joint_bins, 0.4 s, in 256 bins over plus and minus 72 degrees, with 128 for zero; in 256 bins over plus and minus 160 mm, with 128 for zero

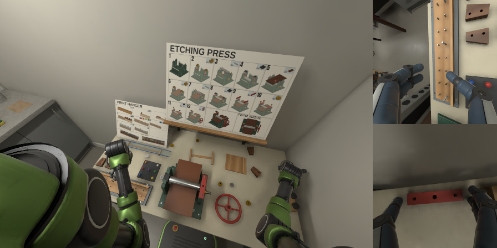R joints 26 14 69 -4 -37 148, 566 -523 882, -2 -43 -90, -100 3 0, 126, tips 0 -73 145, 12 72 146, -12 72 146. L joints 36 -11 124 0 -100 129, 279 448 1017, -47 28 -84, 85 -11 -51, 43, tips 0 31 145, 12 -30 146, -12 -30 146. Torso joints 774. Base. Camera 107 20 1776, 62 17 -77, 26 -97 0

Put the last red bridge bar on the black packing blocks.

128 128 128 128 129 128 216 128 138 129 128 120 129 128 119 129 128 128 128 128 128 128 88 128 128 128 128 128 128 128 128 128 128 128 128 128
